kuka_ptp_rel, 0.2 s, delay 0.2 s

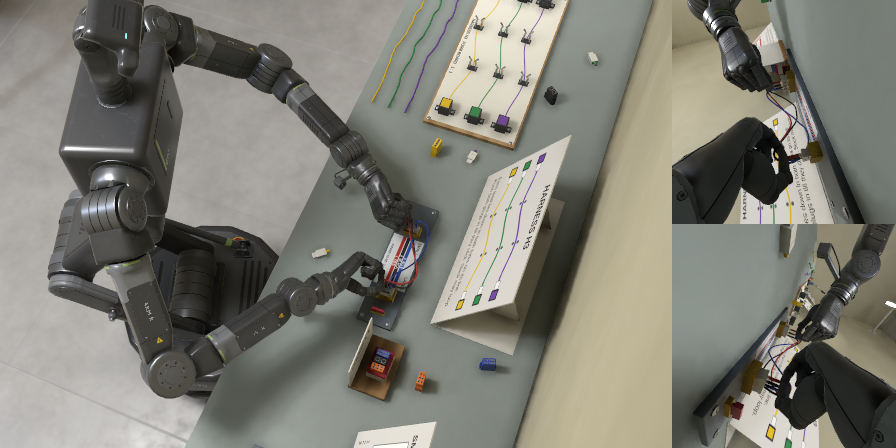R joints 24 51 -45 105 14 -15 -39, 542 -209 67, 93 -13 -35, 14 99 0, 0, tips 18 40 106, 20 49 107, 7 45 63, -10 43 56, -22 42 51. L joints 45 19 -62 79 47 -13 -69, 600 -50 65, 89 -19 -42, 14 98 -16, 0, tips 18 -41 106, 19 -51 107, 7 -45 63, -10 -43 56, -22 -41 51. Torso joints 304. Base. Camera 525 -959 1724, -5 47 -88, 100 5 -4

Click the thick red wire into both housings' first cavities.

R: PTP_REL {A1 0.04, A2 -0.02, A3 -0.04, A4 -0.07, A5 0.03, A6 0.04, A7 -0.02}
R: GRIP(0.2)
L: PTP_REL {A1 0.08, A2 -0.11, A3 -0.35, A4 -0.44, A5 0.20, A6 0.42, A7 -0.11}
L: GRIP(0.5)
